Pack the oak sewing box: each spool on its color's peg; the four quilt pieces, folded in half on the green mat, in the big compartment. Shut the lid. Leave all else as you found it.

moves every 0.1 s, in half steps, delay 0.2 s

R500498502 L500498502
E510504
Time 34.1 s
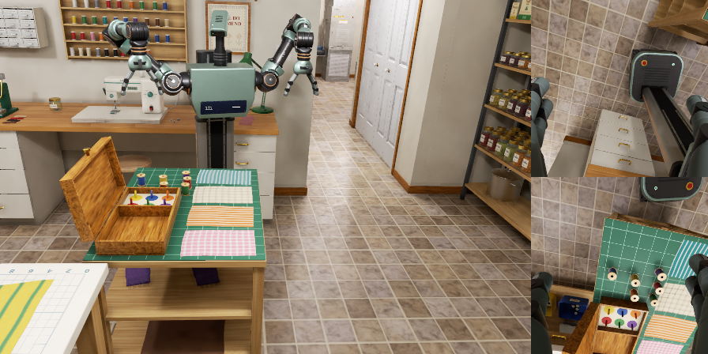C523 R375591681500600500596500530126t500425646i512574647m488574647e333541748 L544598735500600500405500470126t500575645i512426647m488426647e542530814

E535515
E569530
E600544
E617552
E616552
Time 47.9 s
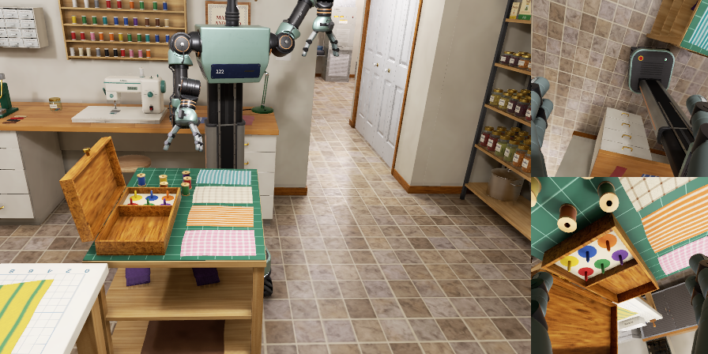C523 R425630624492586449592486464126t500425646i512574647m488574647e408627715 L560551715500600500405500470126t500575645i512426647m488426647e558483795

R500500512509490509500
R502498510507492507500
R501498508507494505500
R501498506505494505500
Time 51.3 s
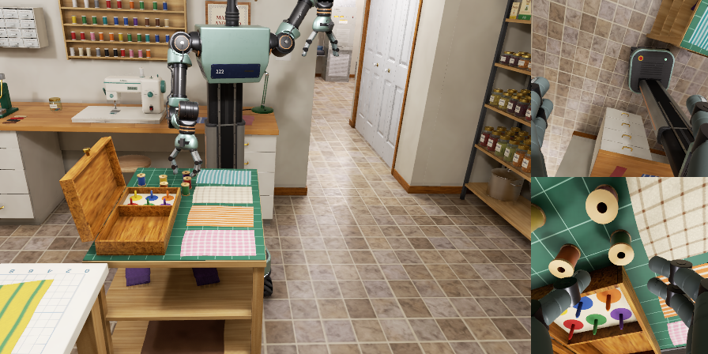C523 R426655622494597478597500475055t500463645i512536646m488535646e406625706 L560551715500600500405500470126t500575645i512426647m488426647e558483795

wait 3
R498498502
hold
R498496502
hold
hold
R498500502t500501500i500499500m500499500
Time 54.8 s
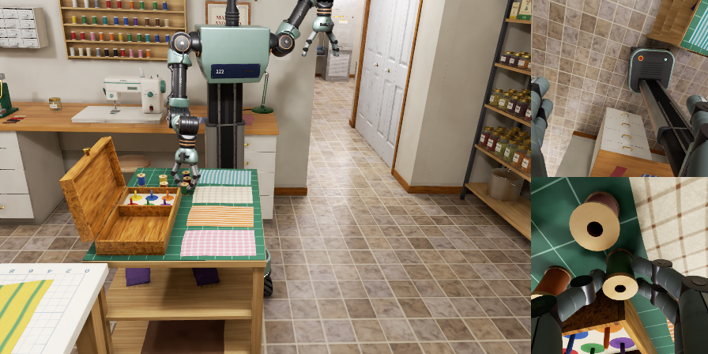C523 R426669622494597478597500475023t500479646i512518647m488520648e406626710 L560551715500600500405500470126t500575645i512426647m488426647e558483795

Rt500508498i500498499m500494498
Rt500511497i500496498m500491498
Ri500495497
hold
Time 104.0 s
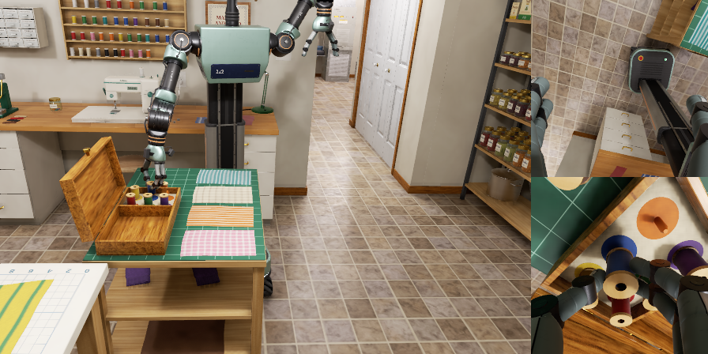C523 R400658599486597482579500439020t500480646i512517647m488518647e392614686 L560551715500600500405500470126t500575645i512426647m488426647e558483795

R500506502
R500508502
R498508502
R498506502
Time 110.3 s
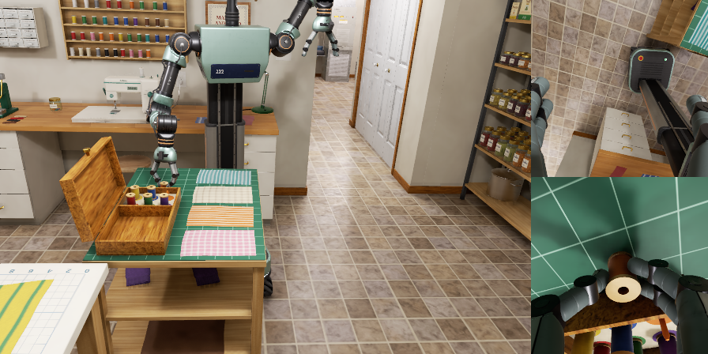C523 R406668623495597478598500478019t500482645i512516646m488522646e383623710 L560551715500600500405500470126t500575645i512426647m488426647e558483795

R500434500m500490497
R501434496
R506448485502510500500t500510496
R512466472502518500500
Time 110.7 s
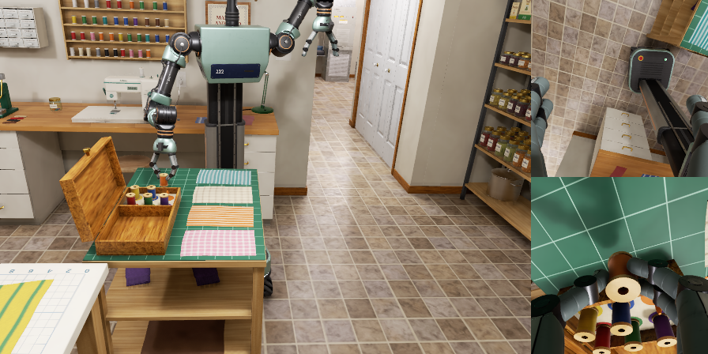C523 R406658623495597478598500478019t500482645i512515646m488522646e381621708 L560551715500600500405500470126t500575645i512426647m488426647e558483795

R518482461500524500500
R519490455498526500500m500489497
R521492454498528500500
R519494455500528500500
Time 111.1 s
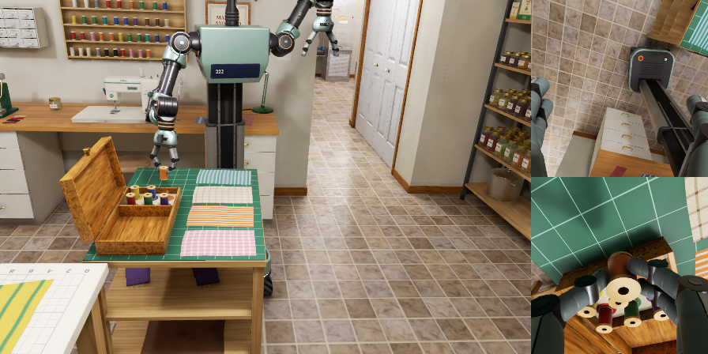C523 R408650617493598479595500467019t500483645i512515646m488522646e386620700 L560551715500600500405500470126t500575645i512426647m488426647e558483795

R519494455500528500500
R518494457500526500500
R515502467498520500500
R511510476498516500500
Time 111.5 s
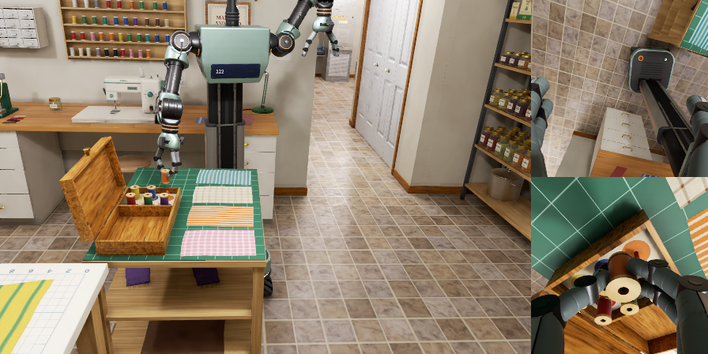C523 R412649607489598481586500449019t500483645i512515646m488522646e398617690 L560551715500600500405500470126t500575645i512426647m488426647e558483795

R504516489
R502516498
R498510502
hold
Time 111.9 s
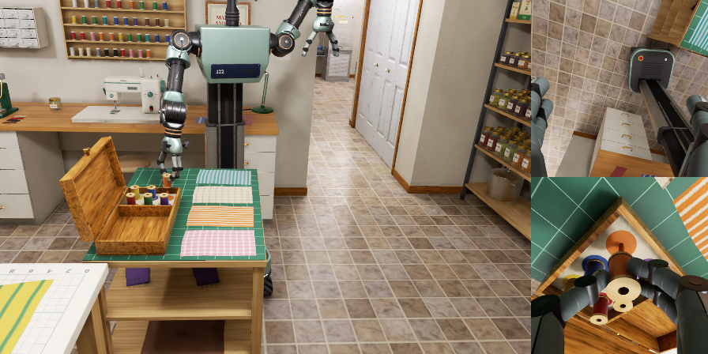C523 R415651601486597482579500439019t500483645i512515646m488522646e403615686 L560551715500600500405500470126t500575645i512426647m488426647e558483795

hold
hold
R498502502
R498506500
R500508500
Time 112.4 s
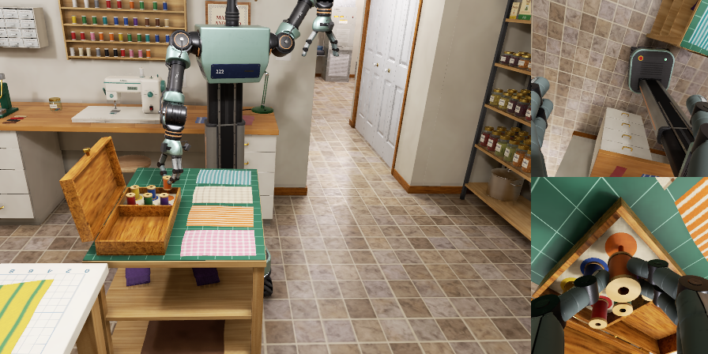C523 R415653601486597482579500439019t500483645i512515646m488522646e403615686 L560551715500600500405500470126t500575645i512426647m488426647e558483795

R500508500
R500508502
R498508502
R498508502
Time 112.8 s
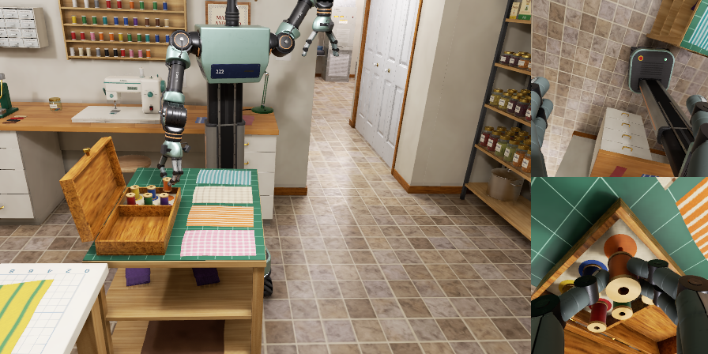C523 R415655601486597482579500439019t500483645i512515646m488522646e403615687 L560551715500600500405500470126t500575645i512426647m488426647e558483795

R498508502
R498506502
R498506502
R498508502
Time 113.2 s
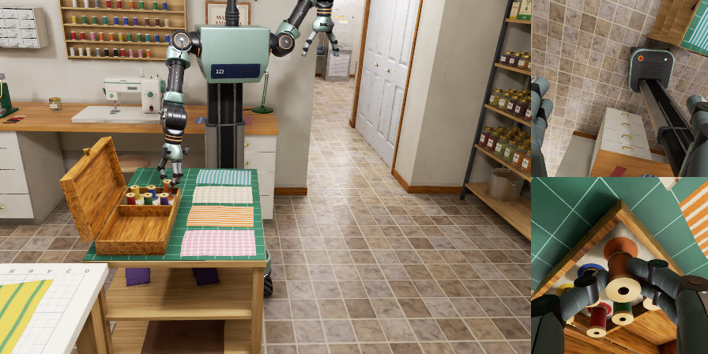C523 R415657601486597482579500439019t500483645i512515646m488522646e403616687 L560551715500600500405500470126t500575645i512426647m488426647e558483795

R500508502
R500508502
R500506502
R498506502
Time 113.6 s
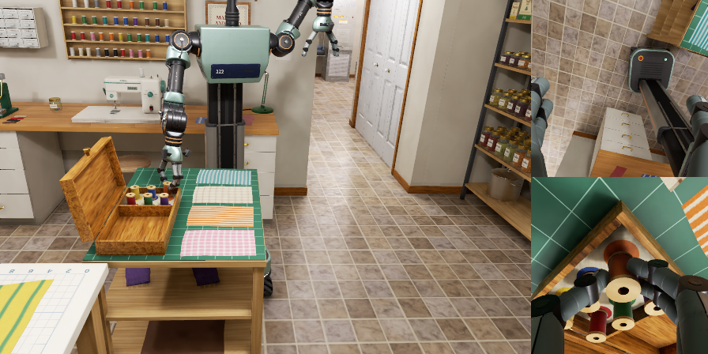C523 R415659601486597482579500439019t500483645i512515646m488522646e404616688 L560551715500600500405500470126t500575645i512426647m488426647e558483795

R498508502
R498506502
hold
hold
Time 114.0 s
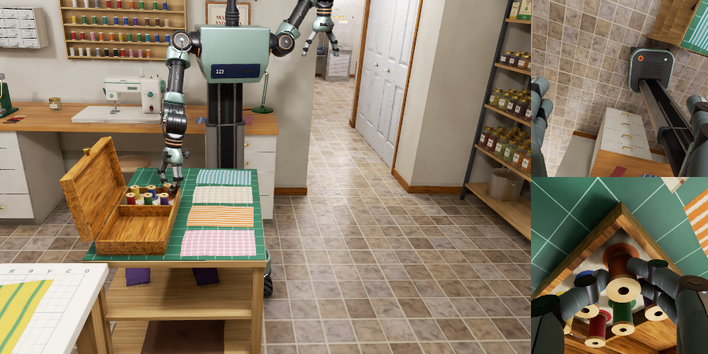C523 R415661601486597482579500439019t500483645i512515646m488522646e404616688 L560551715500600500405500470126t500575645i512426647m488426647e558483795

Rt500507497i500497499m500491497
Rt500502499i500499500m500497499
Rt500499500i500501500m500501500
Rt500498500i500502500m500502500
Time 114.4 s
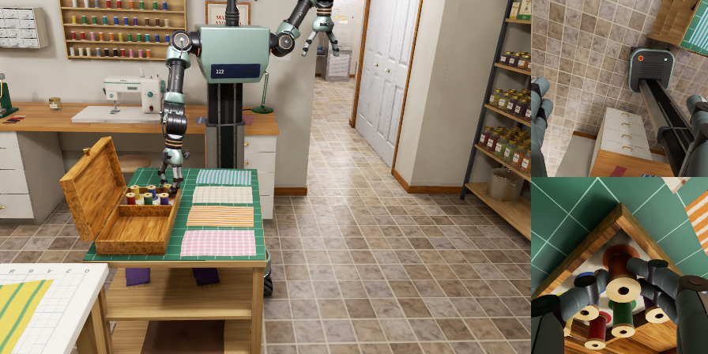C523 R415661601486597482579500439019t500483645i512515646m488522646e404616688 L560551715500600500405500470126t500575645i512426647m488426647e558483795

Rt500497500i500504500m500503500
Rt500496500i500505500m500504500
Rt500490500i500511500m500508500
Rm500505500
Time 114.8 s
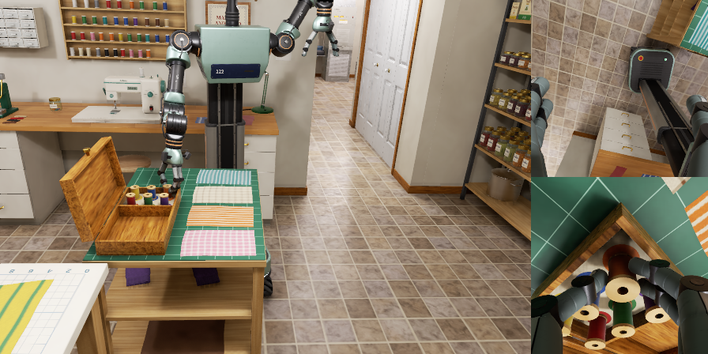C523 R415661601486597482579500439024t500480645i512517646m488524647e404616688 L560551715500600500405500470126t500575645i512426647m488426647e558483795

Ri500507500m500502500
hold
hold
hold
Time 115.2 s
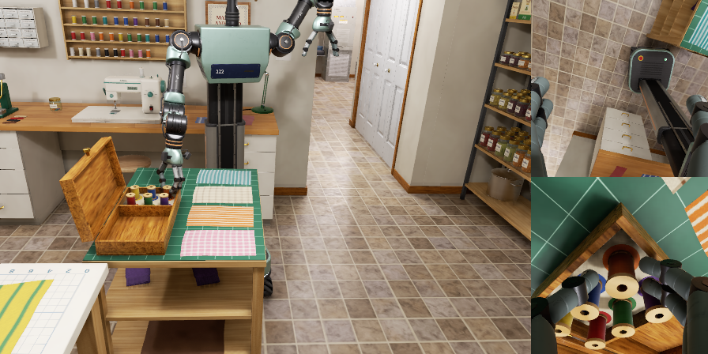C523 R415661601486597482579500439041t500471645i512527646m488530647e404616688 L560551715500600500405500470126t500575645i512426647m488426647e558483795

R498490500
R498480502
R498462502
R499448504500502500500
R494444515500506498500
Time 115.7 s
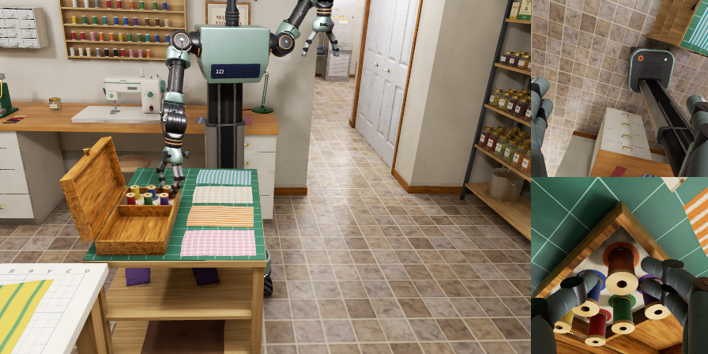C523 R415659601486597482579500439042t500470645i512528646m488529647e403616688 L560551715500600500405500470126t500575645i512426647m488426647e558483795

R488452530499510494500
R479472548498516490500
R471486561498520488500
R468496568498524486500
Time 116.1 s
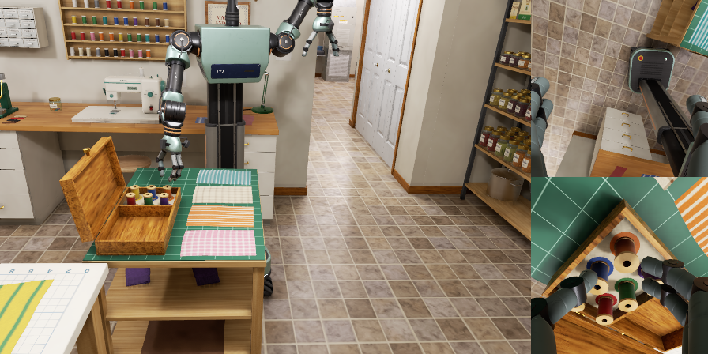C523 R414649604488598482577498436042t500470645i512528646m488529647e401616688 L560551715500600500405500470126t500575645i512426647m488426647e558483795

R466498570498524486500
R468498570498524486500
R468496570498524486500
R470496567498524486500
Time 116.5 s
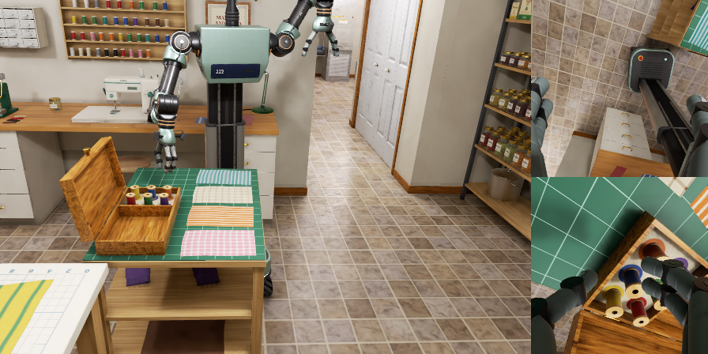C523 R408647617494598481565490425042t500470645i512528646m488529647e386619698 L560551716500600500405500470126t500575645i512426647m488426647e558483795

R470498569498524484500
R470498567498524484500
R470496565498524486500
R476496556498520488500
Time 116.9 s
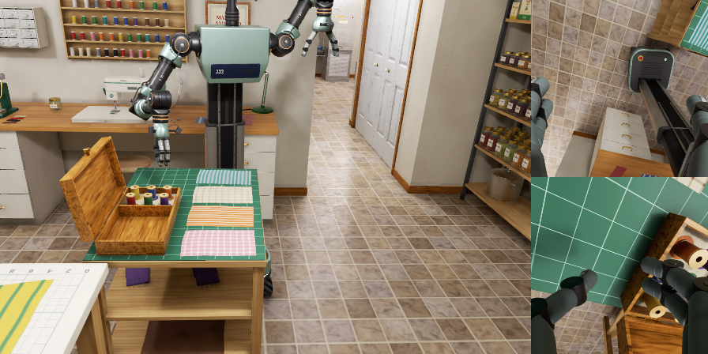C523 R401647632500598480549482415042t500470645i512528646m488529647e363613710 L560551715500600500405500470126t500575645i512426647m488426647e558483795

R481498545498516490500
R483498537499514492500
R488496528499510494500
R495496519501506496500
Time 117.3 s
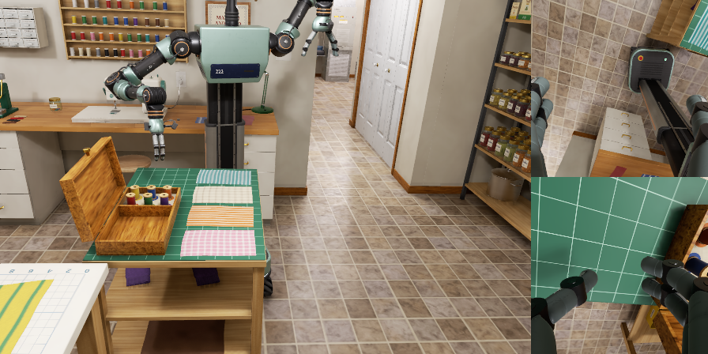C523 R396647644505597477534477409042t500470645i512528646m488529647e339589715 L559551716500600500405500470126t500575645i512426647m488426647e558483794

R500498510
R501498504500500498500
R500498502
hold
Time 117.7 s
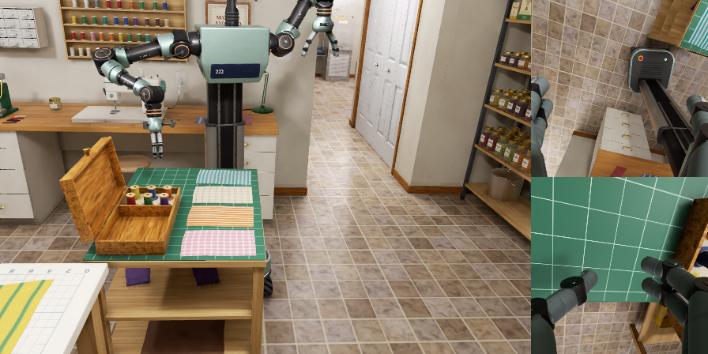C523 R395647648507597477529476407042t500470645i512528646m488529647e332567709 L560551715500600500405500470126t500575645i512426647m488426647e558483794

hold
B500502499
B500510496
B499522490
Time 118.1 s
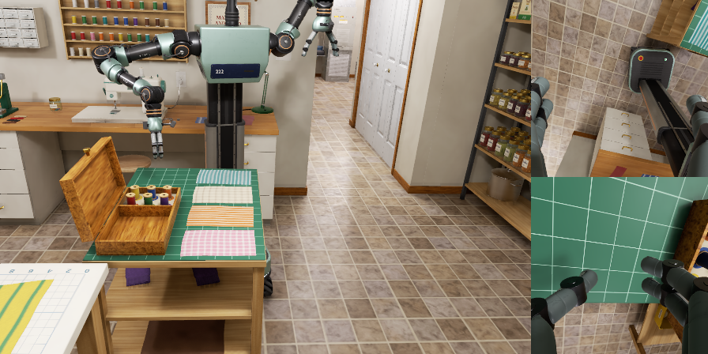C523 R395647648507597477529476407042t500470645i512528646m488529647e332565708 L559551715500600500405500470126t500575645i512426647m488426647e558483794

B498535484
B498547479
B498557475
B498561473
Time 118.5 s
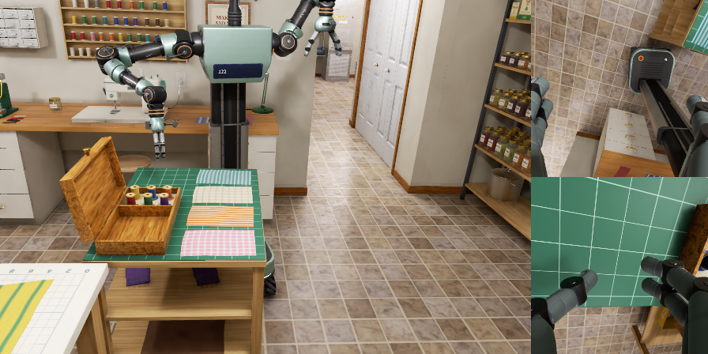C523 R398647652507597477526476407042t500470645i512528646m488529647e338565715 L564550715501600500404501473126t500575645i512426647m488426647e567484795

B497566471
B497565471
B498561472
B498556474
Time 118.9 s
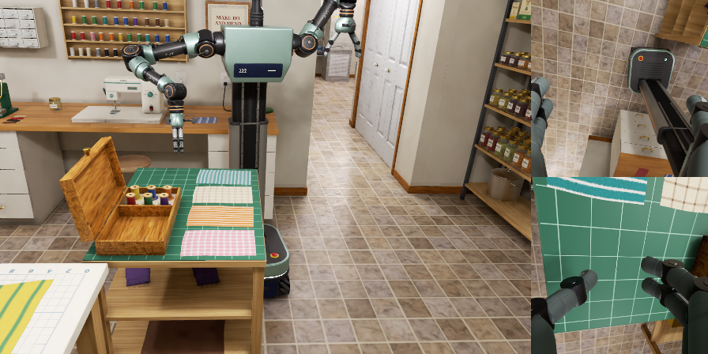C523 R415646666505597476519476405042t500470645i512528646m488529647e358565733 L586551716500600500402500481126t500575645i512426647m488426647e593483794

B498549478
B498539482
B499527487
B499514493
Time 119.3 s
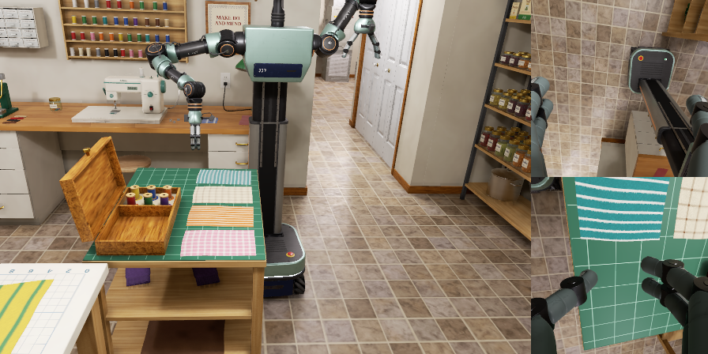C523 R431646677503597476512476404042t500470645i512528646m488529647e379565748 L605551714500600500401500488126t500575645i512426647m488426647e617483792

B500505496
B502505492
B505511483
B507518474
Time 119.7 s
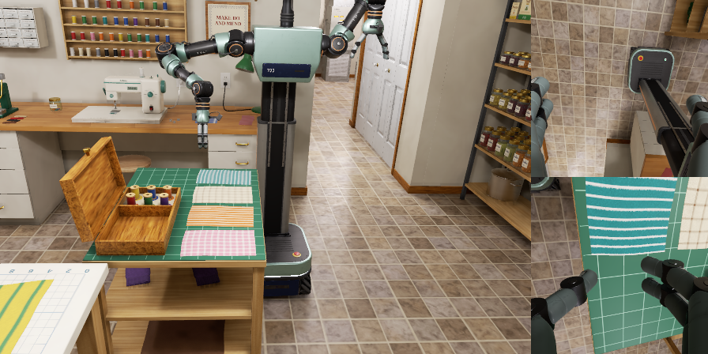C523 R436646680502597476509476403042t500470645i512528646m488529647e386565753 L612551713499600500400499491126t500575645i512426647m488426647e625483790

B509523466
B512529458
B515535449
B516539442
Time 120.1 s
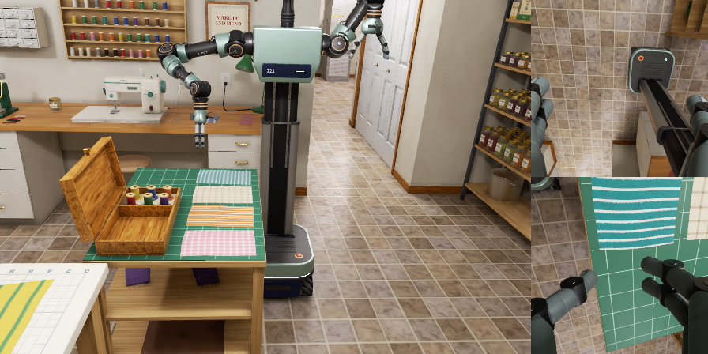C523 R434647685501597476502476403042t500470645i512528646m488529647e391565760 L611550705500600500400500498126t500575645i512426647m488426647e632483781

B518542435
B520544431
B522548426
B523552421
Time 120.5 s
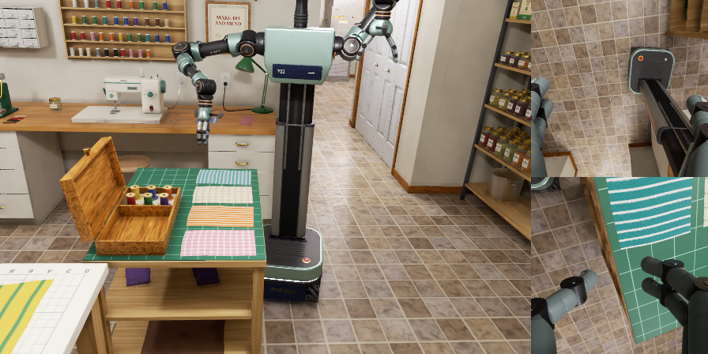C523 R436647695497597476486476404042t500470645i512528646m488529647e405565777 L614551685500600500401500514126t500575645i512426647m488426647e646483757

B523552421
B525554417
B525554417
B525554416
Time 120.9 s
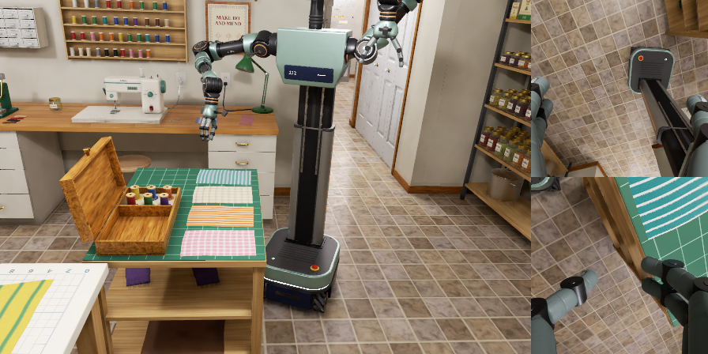C523 R440647708491597477465476410042t500470645i512528646m488529647e429565795 L611551658500600500407500536126t500575645i512426647m488426647e659483721

B524553418
B524552419
B524553419
B522549425
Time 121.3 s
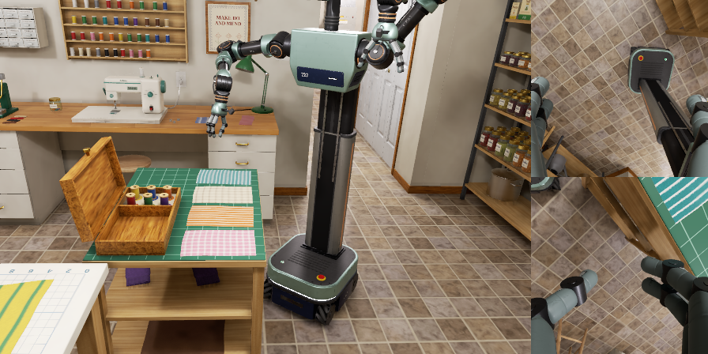C523 R448646721486597480444476421042t500470645i512528646m488529647e457565808 L602551631500600500418500558126t500575645i512426647m488426647e663483680

B521547429
B519543435
B517540439
B515534447
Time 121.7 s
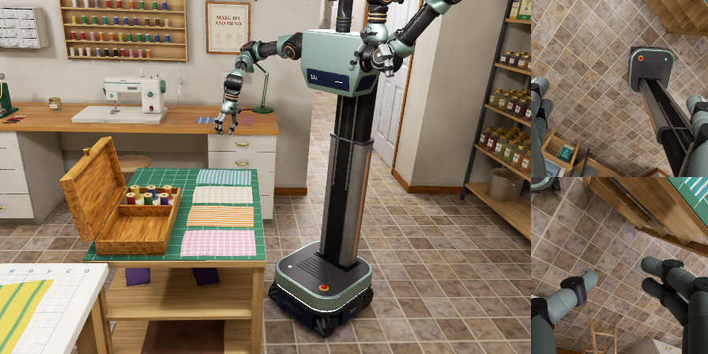C523 R457646730482597484428476435042t500470645i512528646m488529647e486565813 L587551608500600500434500575126t500575645i512426647m488426647e658483642

B513530454
B511526461
B508520469
B505514478
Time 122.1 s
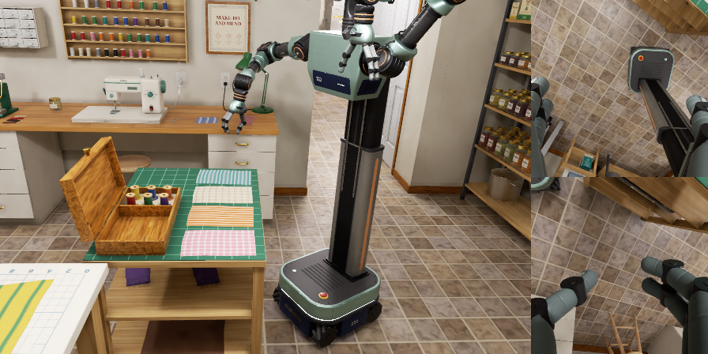C523 R465647736480597487418476448042t500470645i512528646m488529647e507565813 L573551594500600500447500585126t500575645i512426647m488426647e649483617

B503509487
B501505494
B502505497
B505512494
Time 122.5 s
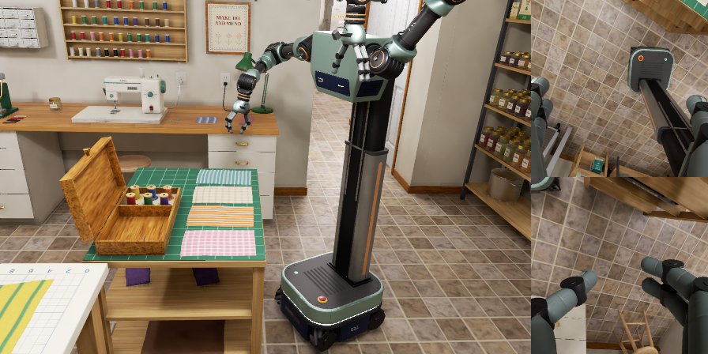C523 R469647738479597489415476454042t500470645i512528646m488529647e516565812 L567551589500600500453500588126t500575645i512426647m488426647e644483606

B510521488
B514530483
B517537480
B520545476
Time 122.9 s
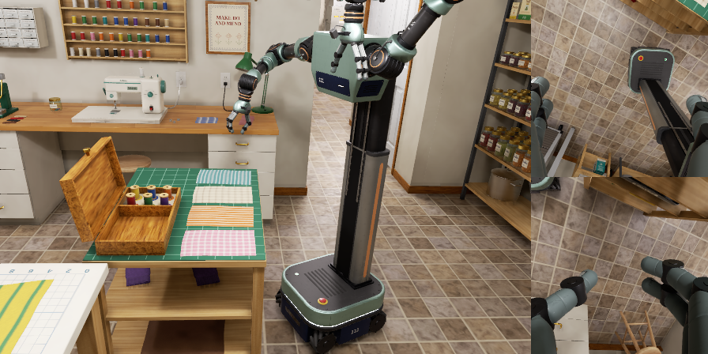C523 R470647737479597488414476456042t500470645i512528646m488529647e519565808 L565550587500600499455501589126t500575645i512426647m488426647e642483600

B523550473
B526554470
B527557468
B528561466
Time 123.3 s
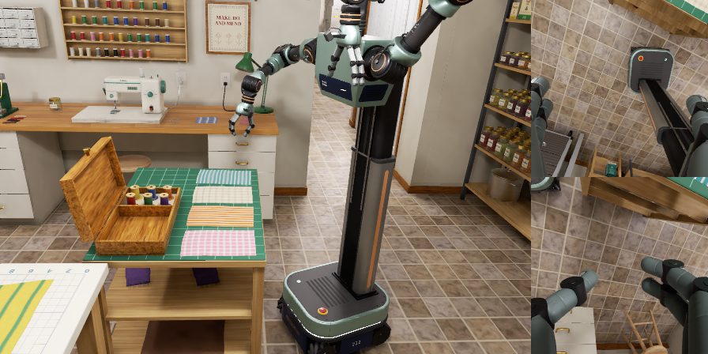C523 R474646725478597490411476462042t500470645i512528646m488529647e528565793 L558551567500600500461500592126t500575645i512426647m488426647e636483576

B530564464
B532566463
B531564464
B530563465
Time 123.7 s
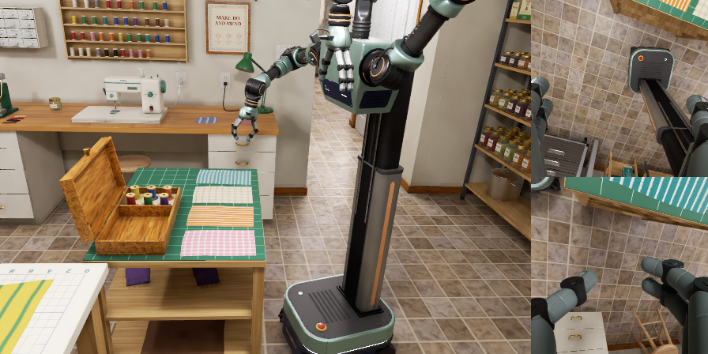C523 R478647709477597492407476471042t500470645i512528646m488529647e539565771 L546550545500600500470500595126t500575645i512426647m488426647e625483545

B528561466
B528559467
B526555469
B523549472
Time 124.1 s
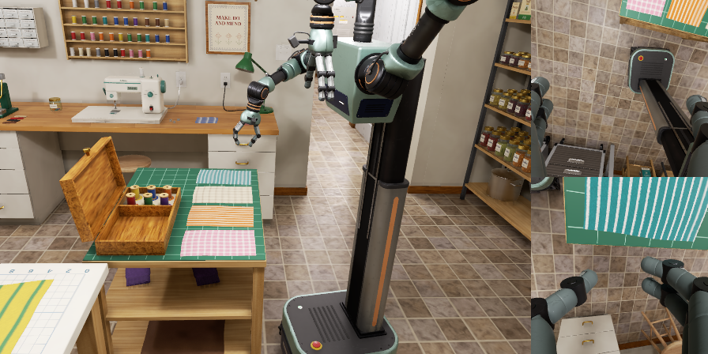C523 R480646690476597495405476481042t500470645i512528646m488529647e548565747 L531551519500600500480500598126t500575645i512426647m488426647e610483514

B520544475
B517537479
B514530483
B510522488
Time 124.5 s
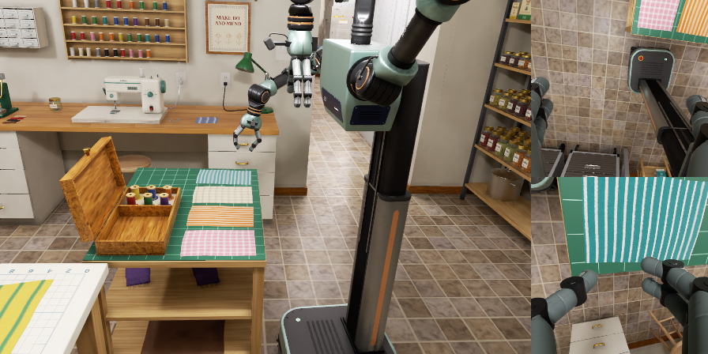C523 R481646676476597497404476489042t500470645i512528646m488529647e553565728 L517551501500600500489500599126t500575645i512426647m488426647e595483489

B506515492
hold
hold
hold
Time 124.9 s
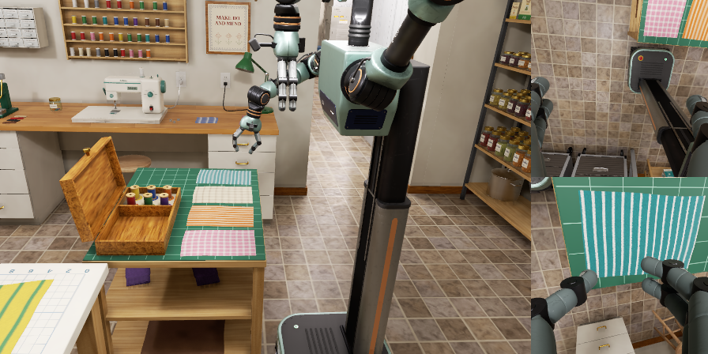C523 R481647670476597498403476493042t500470645i512528646m488529647e555565718 L510551494500600500493500600126t500575645i512426647m488426647e587483478

hold
hold
hold
hold
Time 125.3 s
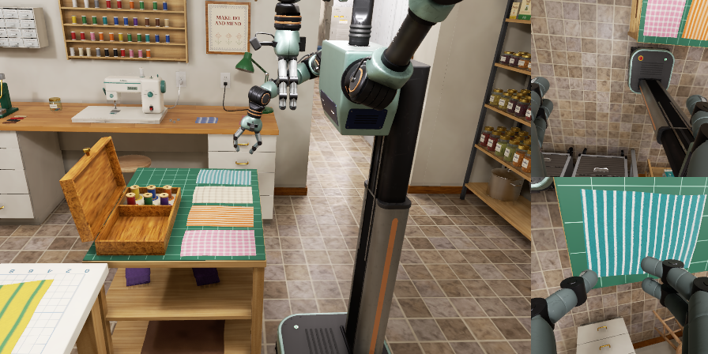C523 R482647671476597498403476493042t500470645i512528646m488529647e555565718 L510550495500600500493500600126t500575645i512426647m488426647e587483478

hold
hold
hold
E507501
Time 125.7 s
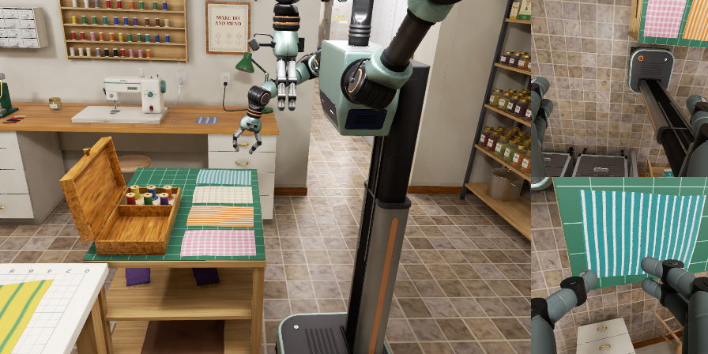C523 R481647670476597498403476493042t500470645i512528646m488529647e555565718 L510551494500600500493500600126t500575645i512426647m488426647e587483478

E530507
E560514
E585520
E591521
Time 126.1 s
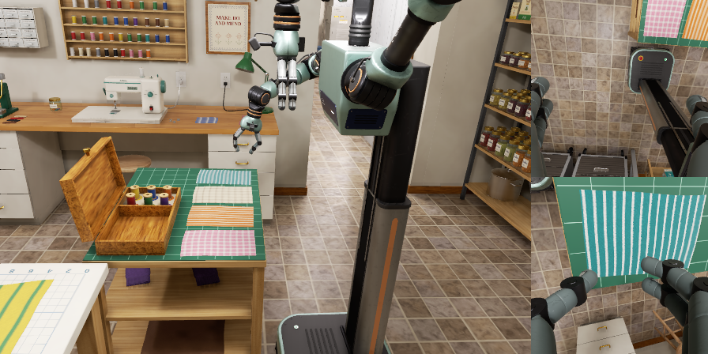C523 R481647670476597498403476493042t500470645i512528646m488529647e555565718 L510551495500600500493500600126t500575645i512426647m488426647e587483478

E574517
hold
hold
hold
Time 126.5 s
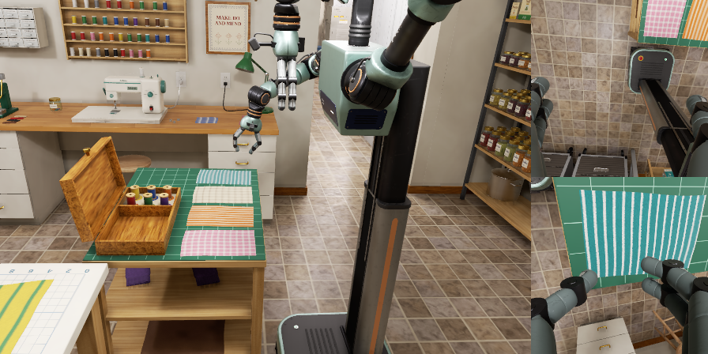C523 R481647670476597498403476493042t500470645i512528646m488529647e555565718 L510551494500600500493500600126t500575645i512426647m488426647e587483478

hold
hold
hold
hold
R502506502500500498500t500501500m500499500
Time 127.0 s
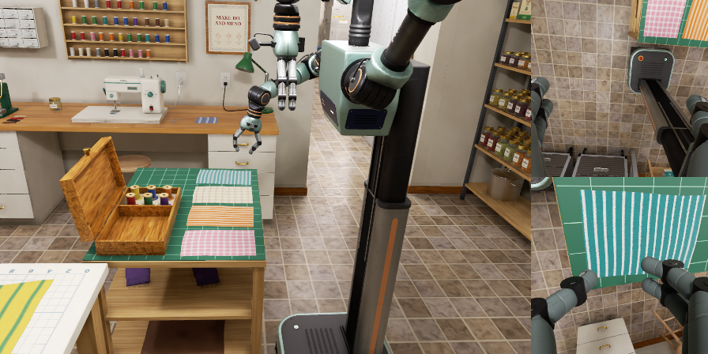C523 R481647670476597498403476493042t500470645i512528646m488529647e555565718 L510551494500600500493500600126t500575645i512426647m488426647e587483478

R502516500500502496500t500504499i500497500m500496499
R502528494500502494500t500503500m500497500
R503538492501502490500t500503500i500498500m500498500
R503548492501504486500i500499500m500498500
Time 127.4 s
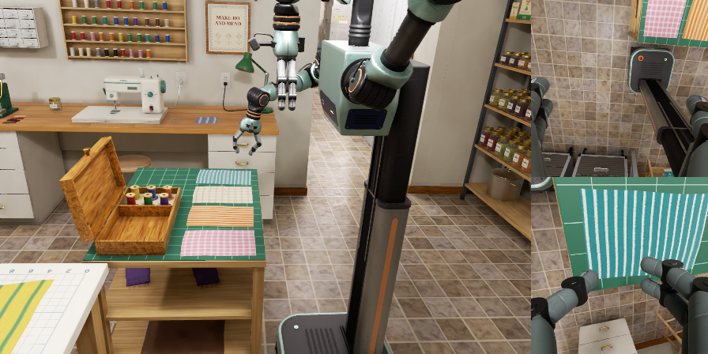C523 R481649670478598498403478494038t500472645i512527646m488528646e558574716 L510551494500600500493500600126t500575645i512426647m488426647e587483478

R503562492503506484500t500502500i500498500m500498500
R503570490501506482500t500500501i500499500
R503566488501504482500t500503500i500498500m500497500
R503552492501504486500t500499500i500500501m500500501
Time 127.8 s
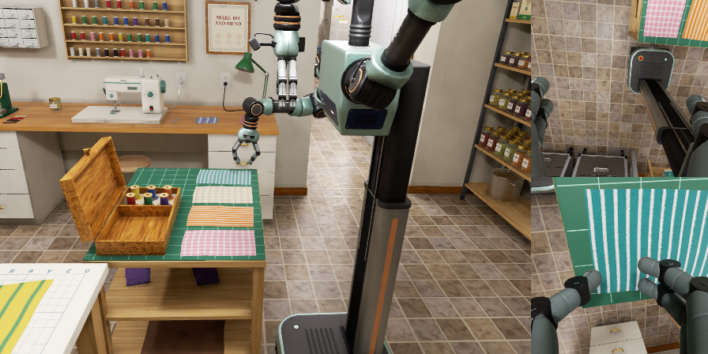C523 R482661669488599499401488496034t500474645i512525646m488525646e563603699 L510551494500600500493500600126t500575645i512426647m488426647e587483478

R502534494501504492500t500499500m500501500
R502518498502502496500i500501500m500501500
hold
R502500500
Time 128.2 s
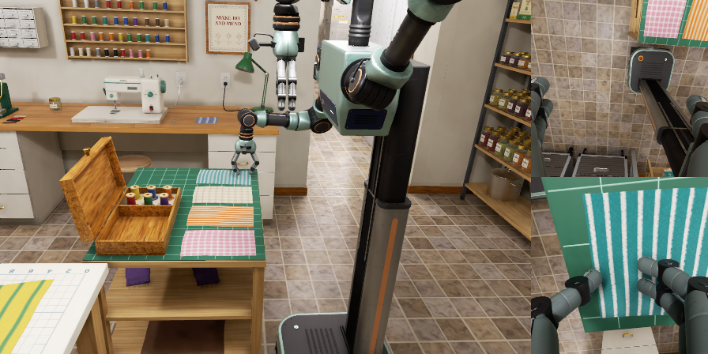C523 R482671667498600500400498499034t500474645i512525647m488525647e561615685 L510551494500600500493500600126t500575645i512426647m488426647e587483478

R502498500500500500500
hold
R502500500
R502502500
R502504500
R502506500
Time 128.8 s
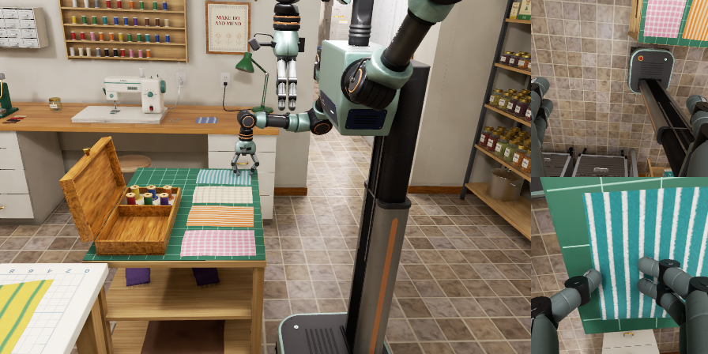C523 R482672667498600500400498499034t500474646i512525646m488525647e561616683 L510551494500600500493500600126t500575645i512426647m488426647e587483478

R502506500
R502504500
R502504500
R502506500
